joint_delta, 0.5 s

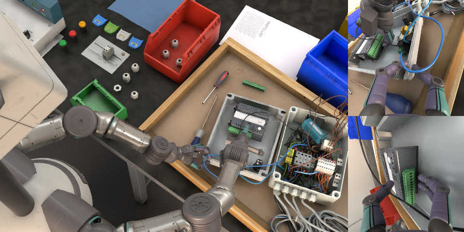R joints 95 43 57 63 103 16 2, 543 -275 81, 75 17 -64, -61 -20 -77, 38, tips 0 -25 96, 8 24 97, -8 24 97. L joints 87 -22 62 53 37 24 -41, 414 -228 78, 58 -64 -50, -81 -40 -42, 11, tips 0 14 95, 8 -2 93, -8 -15 97. Torso joints 288. Camera -65 -439 1334, 37 26 -89, 59 -81 1

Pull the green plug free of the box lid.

R482489519476516505475486t500509500i500491500m500491500 L500501501501498501501489t500482492i500506498m500519492
